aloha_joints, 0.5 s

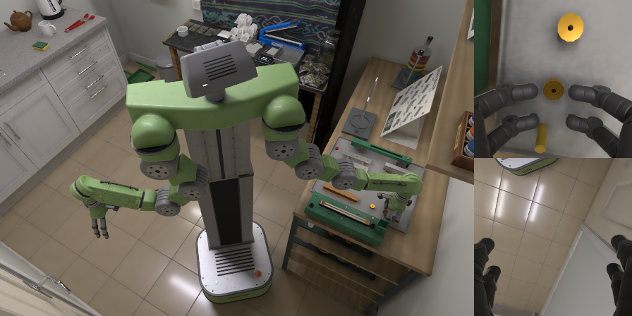R joints 101 -30 60 85 115 154 32, 21 -513 144, 0 0 -100, 95 -31 0, 126, tips 18 -74 147, 18 74 147, -18 74 147, -18 -74 147. L joints 81 38 9 33 29 -96 -81, 162 738 12, 0 0 -100, -88 48 0, 29, tips 18 22 131, 18 -23 131, -18 -22 131, -18 22 131. Torso joints 807. Base. Camera 730 -35 1341, -61 8 -79, 17 98 -4
[1.420, 0.662, 0.162, 0.574, 0.506, -1.676, -1.410, 0.23, 0.018, 0.022, 0.131, 0.018, -0.023, 0.131, -0.018, -0.022, 0.131, -0.018, 0.022, 0.131, 1.757, -0.523, 1.040, 1.488, 2.009, 2.683, 0.563, 1.00, 0.018, -0.074, 0.147, 0.018, 0.074, 0.147, -0.018, 0.074, 0.147, -0.018, -0.074, 0.147, 0.807, 0.000, 0.000, 0.000]

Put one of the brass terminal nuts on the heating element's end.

[1.420, 0.661, 0.162, 0.575, 0.506, -1.676, -1.410, 0.10, 0.018, 0.015, 0.131, 0.018, -0.013, 0.131, -0.018, -0.014, 0.131, -0.018, 0.014, 0.131, 1.757, -0.523, 1.040, 1.488, 2.009, 2.683, 0.563, 1.00, 0.018, -0.074, 0.147, 0.018, 0.074, 0.147, -0.018, 0.074, 0.147, -0.018, -0.074, 0.147, 0.807, 0.000, 0.000, 0.000]
